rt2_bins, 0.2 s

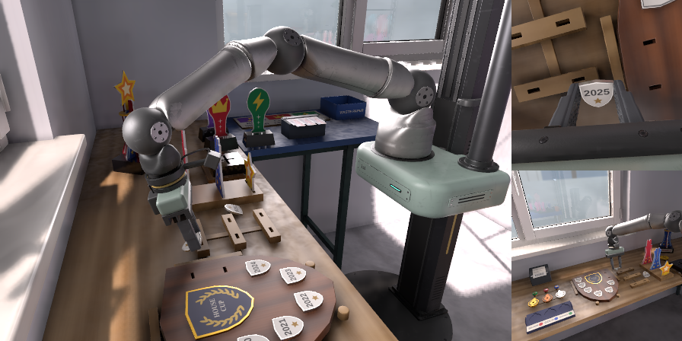R 648 175 49, -26 1 -96, 16 99 -4, 39. Camera 717 773 444, -28 -87 -40, -95 31 -1

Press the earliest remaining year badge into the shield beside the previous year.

0 127 131 131 114 128 77 188
